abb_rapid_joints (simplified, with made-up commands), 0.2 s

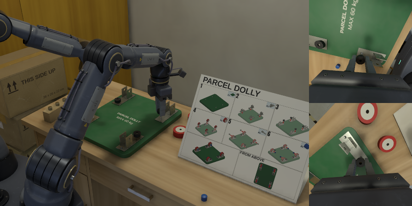R joints -18 44 -22 68 -6 71 -146, 579 -205 816, 0 0 -100, -52 -86 0, 25. L joints -47 37 -23 92 -5 63 128, 442 22 826, 0 0 -100, -99 -15 0, 27. Torso joints 337. Base. Camera -411 -912 1550, 70 52 -50, 59 -81 -2
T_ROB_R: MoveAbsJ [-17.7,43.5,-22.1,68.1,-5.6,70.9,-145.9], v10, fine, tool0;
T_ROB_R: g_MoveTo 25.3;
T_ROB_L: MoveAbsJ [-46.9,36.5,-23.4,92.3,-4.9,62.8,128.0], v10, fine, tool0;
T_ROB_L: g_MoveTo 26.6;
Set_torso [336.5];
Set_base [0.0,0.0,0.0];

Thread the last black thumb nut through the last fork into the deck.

T_ROB_R: g_MoveTo 21.8;
T_ROB_L: MoveAbsJ [-47.8,37.1,-24.5,93.4,-3.9,61.4,132.5], v50, fine, tool0;
T_ROB_L: g_MoveTo 20.6;
